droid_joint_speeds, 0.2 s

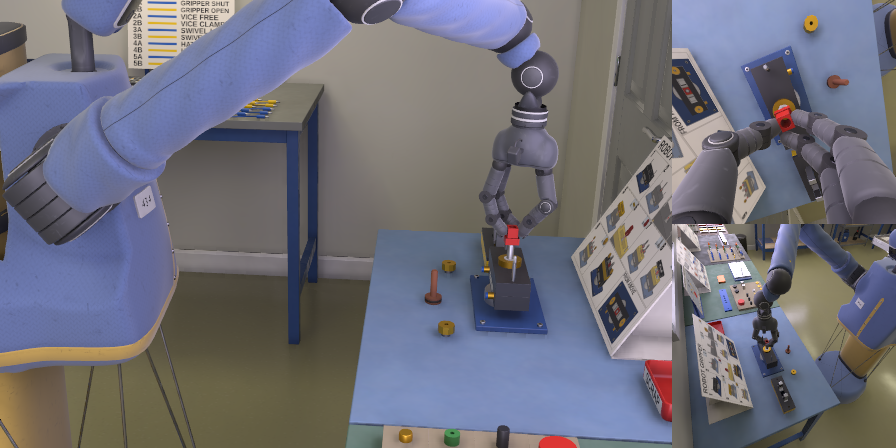R joints 129 15 -123 91 -70 39 11, 801 -33 153, -4 -1 -100, -87 49 3, 4, tips 0 -15 177, 15 18 179, -15 6 176. Torso joints 506. Base. Camera 500 -1492 680, -1 94 -34, 100 1 1

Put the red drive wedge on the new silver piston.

[-0.04, 0.00, 0.00, 0.01, 0.02, -0.04, 0.02, 1.00, 0.000, 0.000, 0.000, 0.000, 0.000, 0.000, 0.000, 0.000, 0.000, 0.000, 0.000, 0.000, 0.00]
